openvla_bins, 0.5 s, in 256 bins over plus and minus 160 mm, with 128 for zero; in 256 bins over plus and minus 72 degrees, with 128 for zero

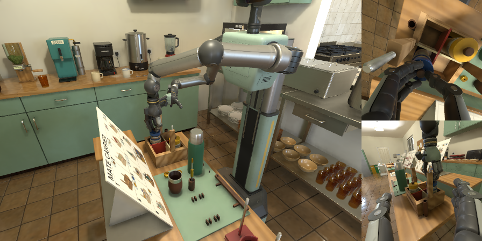R -73 -87 1188, -7 51 -86, -100 -3 7, 126, tips 0 -75 145, 23 74 147, 0 74 147, -23 74 147. L -138 41 1030, -1 87 49, 69 36 -63, 13, tips 0 14 145, 23 -6 144, 0 -17 148, -23 -6 144. Base. Camera 682, 0 -88 -48

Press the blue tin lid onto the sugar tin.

128 128 128 128 128 128 255 128 128 128 128 128 128 128 128 128 128 128 128 128 142 135 128 128 129 1 128 127 128 128 128 128 128 129 128 128 128 128 128 128 128
